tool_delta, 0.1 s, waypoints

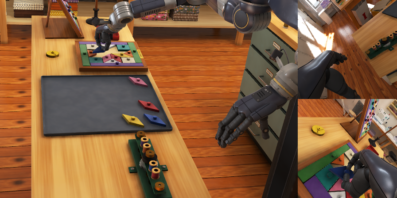R -121 768 1763, -3 100 5, -54 -6 84, 2, tips 18 34 106, 19 58 108, 6 44 65, -10 42 58, -22 41 53. L 281 576 890, 0 100 0, 97 0 23, 96, tips 15 12 123, 21 -106 124, 4 -106 125, -13 -107 122, -28 -104 102. Base. Camera 827, 5 49 87, 99 -10 0

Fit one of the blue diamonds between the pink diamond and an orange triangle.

R495521511500498524498t500504498i501496498m500500500r500499501l500500500 L499500500 B500500500
